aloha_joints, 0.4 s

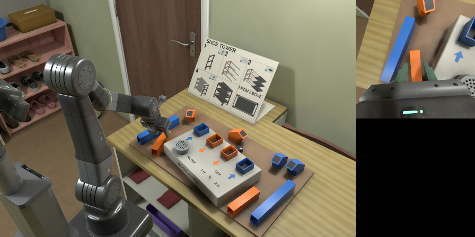R joints -10 10 119 -3 26 6, 435 -3 77, 42 5 -91, 12 -99 0, 41. Torso joints 393. Base. Camera -361 -626 956, 65 44 -62, 53 -85 -5
[-0.181, 0.178, 2.084, -0.059, 0.447, 0.106, 0.37, 0.393, 0.000, 0.000, 0.000]

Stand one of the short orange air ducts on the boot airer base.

[-0.181, 0.214, 2.106, -0.068, 0.389, 0.117, 0.37, 0.393, 0.000, 0.000, 0.000]
